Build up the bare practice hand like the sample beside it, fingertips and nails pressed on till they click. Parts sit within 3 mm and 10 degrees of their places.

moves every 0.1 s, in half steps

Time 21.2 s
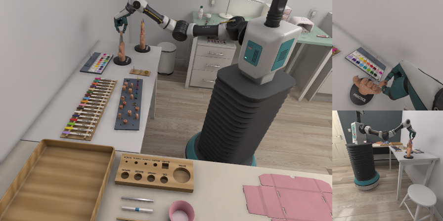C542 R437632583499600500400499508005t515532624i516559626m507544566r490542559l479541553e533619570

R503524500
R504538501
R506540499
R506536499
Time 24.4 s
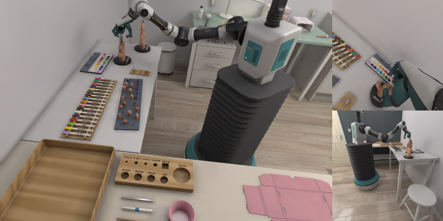C542 R445633556499600500400499496022t516522607i516574608m506544574r490541565l478539559e536629568

R530516397500484500500t501501500
R531520395500482500500t500499500
R531520398500482500500t500501500i500496499m501500499l501500500
R530522397498482499500t500500499i500499500m501500500
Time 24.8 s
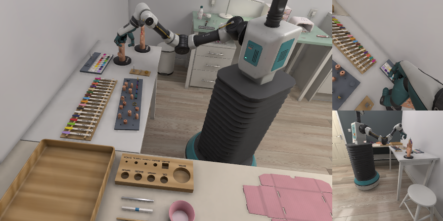C542 R450638535499600500401499484019t516522607i517570608m506543574r490541565l478539559e536638558

R530524397498482499500t500502499i500498499
R530526397500480500500t501501500i500502500
R530526399500480500500
R530528399500482500500
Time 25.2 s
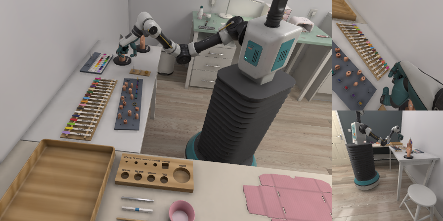C542 R456644514499600499404499471018t517524606i517570607m507543574r490541565l479539559e537646543

R529530398500482500500
R530532397500482500500
R529532401500484500500
R529534401500484500500
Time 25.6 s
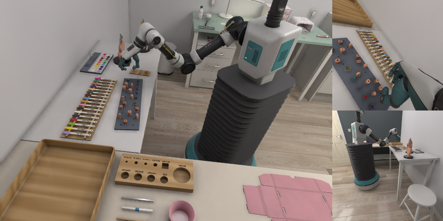C542 R461651493500600499409499459018t517524606i517570607m507543574r490541565l479539559e542652524

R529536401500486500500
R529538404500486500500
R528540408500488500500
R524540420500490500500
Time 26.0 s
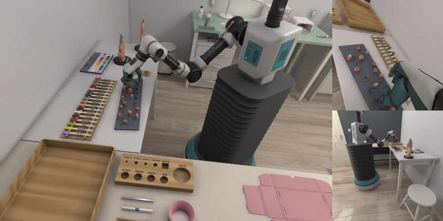C542 R467659474500600499413500450018t517524606i517570607m507543574r490541565l479539559e549655508

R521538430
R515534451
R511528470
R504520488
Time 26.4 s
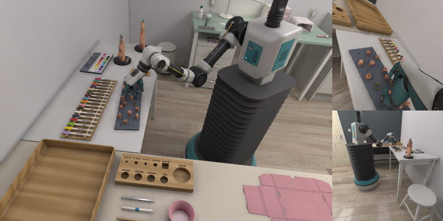C542 R470667463500600500414500448018t517524606i517570607m507543574r490541565l479539559e555656501

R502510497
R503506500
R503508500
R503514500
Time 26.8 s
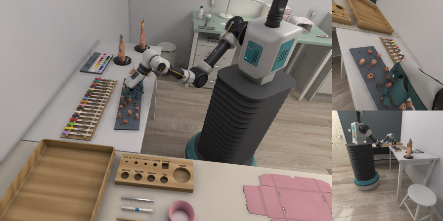C542 R470670462500600499414500448018t517524606i517570607m507543574r490541565l479539559e556657501

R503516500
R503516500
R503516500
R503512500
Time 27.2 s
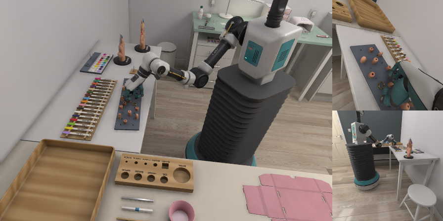C542 R470674462500600499414500448018t517524606i517570607m507543574r490541565l479539559e557658502

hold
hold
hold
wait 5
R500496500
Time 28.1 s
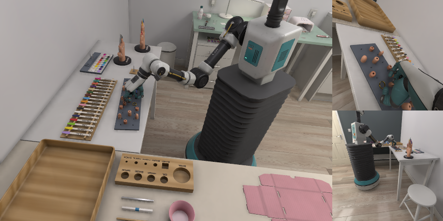C542 R470675462500600499414500448018t517524606i517570607m507543574r490541565l479539559e557659502

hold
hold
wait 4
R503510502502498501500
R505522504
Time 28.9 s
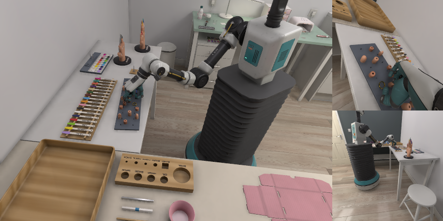C542 R470675462500600500415500448018t517524606i517570607m507543574r490541565l479539559e557659502

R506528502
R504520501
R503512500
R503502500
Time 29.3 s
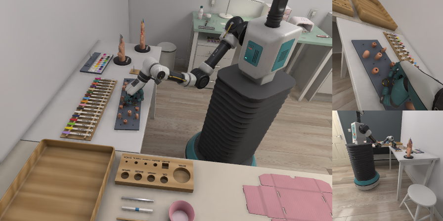C542 R470681463500600500415500448018t517524606i517570607m507543574r490541565l479539559e559661503

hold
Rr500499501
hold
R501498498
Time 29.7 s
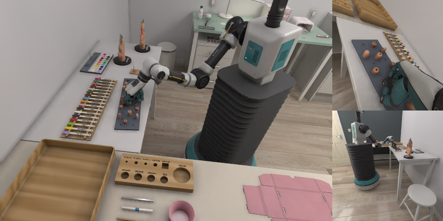C542 R470681463500600500415500448018t517524606i517570607m507543574r490540566l479539559e559661503

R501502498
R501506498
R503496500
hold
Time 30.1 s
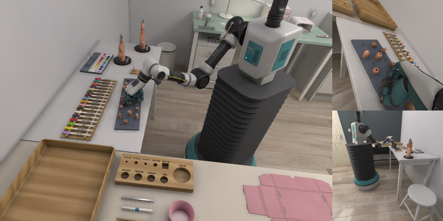C542 R470681463499600500415500448018t517524606i517570607m507543574r490540566l479539559e559661503

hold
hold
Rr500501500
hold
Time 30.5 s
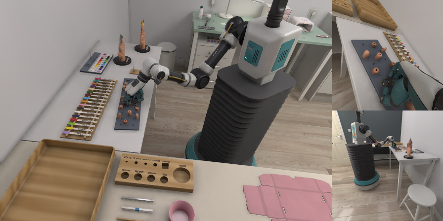C542 R470681463500600500415500448018t517524606i517570607m507543574r490540566l479539559e559660503

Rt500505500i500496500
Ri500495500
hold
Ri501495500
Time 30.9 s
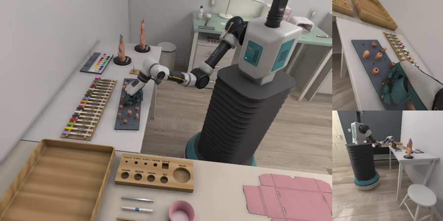C542 R470681463500600500415500448012t518528606i517566608m507543574r490540566l479539559e559660503

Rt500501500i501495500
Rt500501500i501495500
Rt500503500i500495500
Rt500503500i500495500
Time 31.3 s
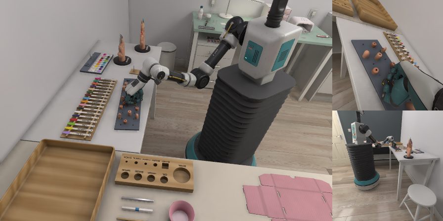C542 R470681463500600500415500448006t517531606i518559608m507543574r490540566l479539559e559660503

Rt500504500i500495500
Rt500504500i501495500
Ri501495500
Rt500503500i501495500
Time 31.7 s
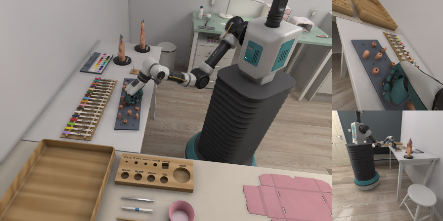C542 R470681463500600500415500448000t518535607i519553608m507543574r490540566l479539559e559660503

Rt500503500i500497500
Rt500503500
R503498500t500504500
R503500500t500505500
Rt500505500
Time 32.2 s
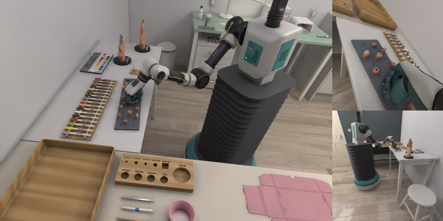C542 R470681463500600500415500448000t517539607i519552608m507543574r490540566l479539559e559661503

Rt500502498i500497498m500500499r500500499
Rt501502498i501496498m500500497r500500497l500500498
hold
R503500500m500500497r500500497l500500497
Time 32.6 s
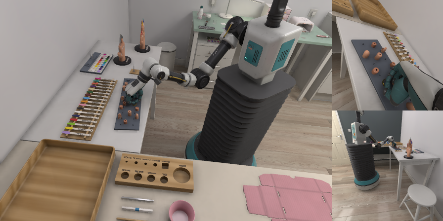C542 R470681463499600500415500448000t518540607i519551608m507544572r490541564l479539558e559661503

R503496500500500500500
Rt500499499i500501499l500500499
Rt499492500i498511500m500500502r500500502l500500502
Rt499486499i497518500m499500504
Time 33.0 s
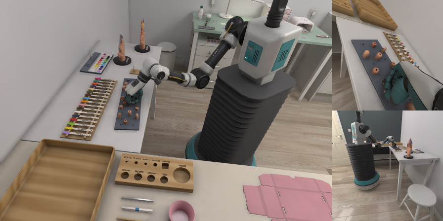C542 R470681463499600500415500448000t517538606i519554607m507544571r490540562l479539556e559661503

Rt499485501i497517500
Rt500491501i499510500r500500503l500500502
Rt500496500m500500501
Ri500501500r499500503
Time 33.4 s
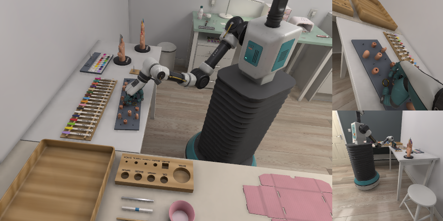C542 R470681463499600500415500448018t517524607i517571608m506544574r490540566l478539559e559661503

Ri500499500
R503490500i500499500
R503482500
R501476498r500500499
